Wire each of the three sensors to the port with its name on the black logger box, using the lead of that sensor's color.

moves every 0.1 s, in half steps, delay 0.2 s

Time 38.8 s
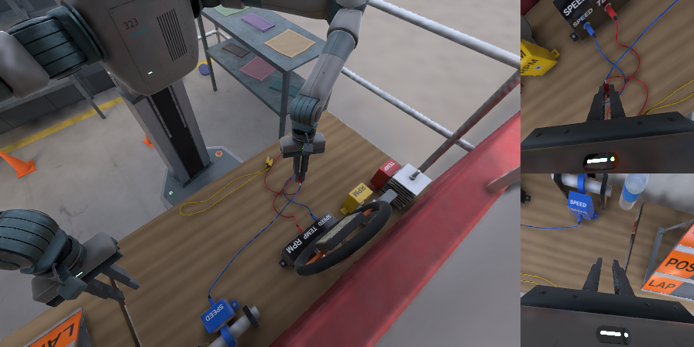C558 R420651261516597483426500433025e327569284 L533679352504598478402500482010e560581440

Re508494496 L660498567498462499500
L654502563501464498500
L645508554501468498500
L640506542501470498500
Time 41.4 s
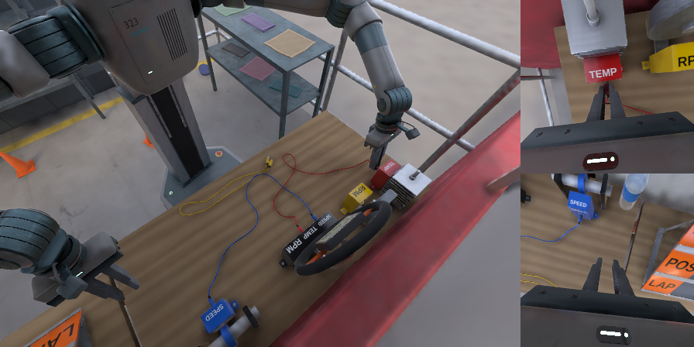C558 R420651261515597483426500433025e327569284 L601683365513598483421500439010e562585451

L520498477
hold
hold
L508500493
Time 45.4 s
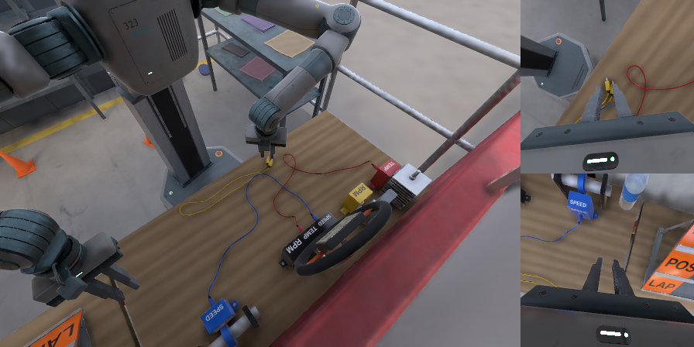C558 R420651261516597483426500433025e327569284 L503681379503597522599500486024e554591425

hold
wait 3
L501504511500500500497
L503512522500500500494
L506528542
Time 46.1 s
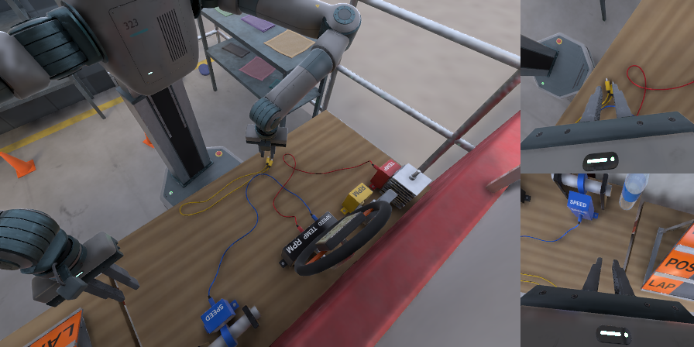C558 R420651261516597483426500433025e327569284 L503681379503598522599501486024e554591426

L507538550498500499500
L507544543
L504540528
L501534511
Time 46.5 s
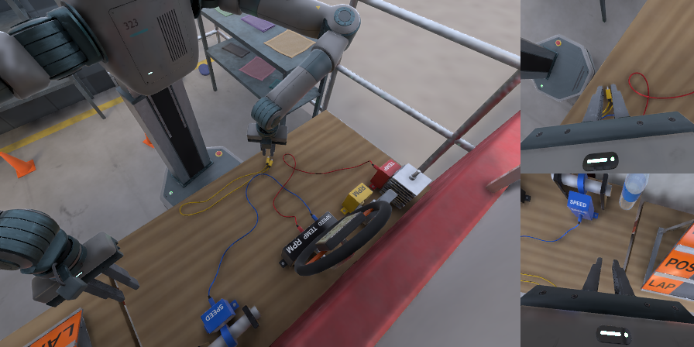C558 R420651261516597483426500433025e327569284 L504686385503598522599500486018e556594430

L499528502
L498518493
L498508483
L497502475
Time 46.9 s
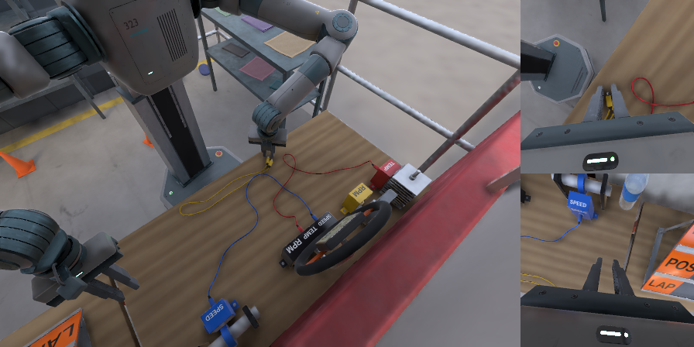C558 R420651261516597483426500433025e327569284 L504692387503598522599500486018e556598432

L495498471
L495498471
L495498474
L496498482
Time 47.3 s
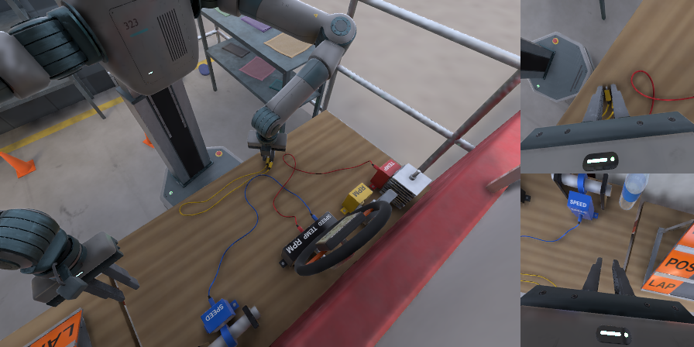C558 R420651261515597483426500433025e327569284 L503693382503598522599500486018e554599429

L499498492500500500481
hold
hold
hold
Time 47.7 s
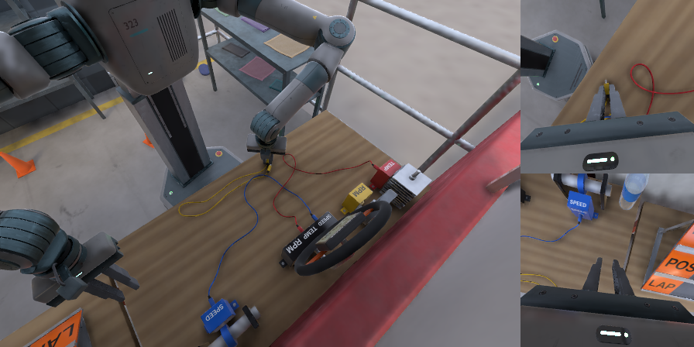C558 R420651261515597483426500433025e327569284 L503693379503598522599500486011e553599426

L500496503
L500486503
L500470500
L500446490500512500500
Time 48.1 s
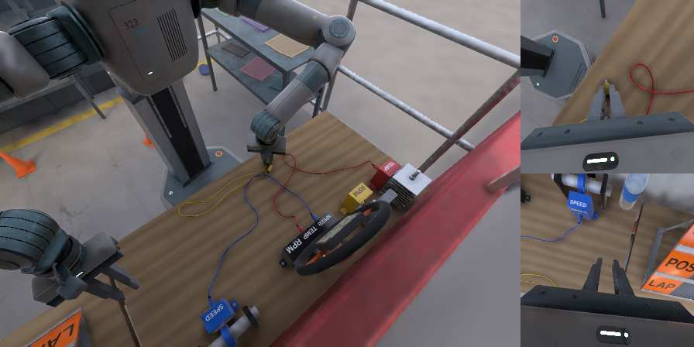C558 R420651261516597483426500433025e327569284 L503692379503598522599500486011e553599426

L501430476500528500500
L503434454500550500500e488444453
L504450435500568500500
L504472422500580500500
